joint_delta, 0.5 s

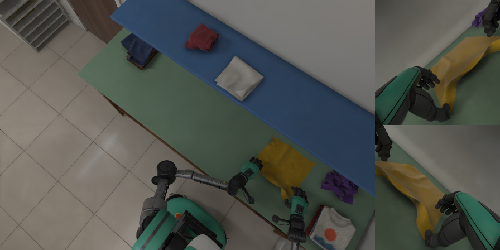R joints 21 48 -14 116 32 -47 20, 586 -242 24, 37 9 -92, 90 22 38, 54, tips 21 15 121, 21 85 125, 4 84 125, -13 85 122, -27 87 109. L joints 61 28 -67 108 4 -67 63, 584 -16 23, 37 -10 -92, -90 21 -39, 52, tips 21 -18 121, 21 -85 126, 4 -84 126, -13 -85 122, -28 -87 109. Torso joints 166. Base. Camera 297 211 1219, 21 17 -96, 61 -79 0

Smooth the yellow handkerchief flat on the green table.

R407531552565490511526517t495483500i500500500m500500500r500500500l500500500 L478541486574483469522520t492520500i500500500m500500500r500500500l500500500 B500500500
